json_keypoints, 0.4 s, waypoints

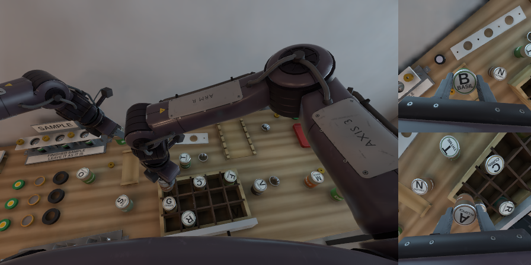R 356 112 161, -1 0 -100, -57 -82 0, 44. L 523 295 185, 25 -18 -95, -57 -82 1, 45. Base. Head 0 55. Camera 129 2 748, 57 0 -82, 0 -100 0
{"right": {"points": [356.4, 112.3, 280.9, 373.9, 138.9, 160.8, 337.3, 85.9, 161.0]}, "left": {"points": [492.4, 316.3, 298.9, 504.3, 268.3, 184.9, 540.9, 321.4, 184.6]}, "base": [0.0, 0.0, 0.000], "head": [-0.003, 0.958]}

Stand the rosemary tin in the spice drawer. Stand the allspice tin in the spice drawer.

{"right": {"points": [356.0, 114.2, 249.4, 370.9, 136.7, 129.3, 339.9, 91.8, 129.4]}, "left": {"points": [492.1, 318.1, 298.6, 506.9, 273.9, 184.7, 537.8, 319.0, 184.3]}, "base": [0.1, -0.2, 0.000], "head": [-0.004, 0.956]}
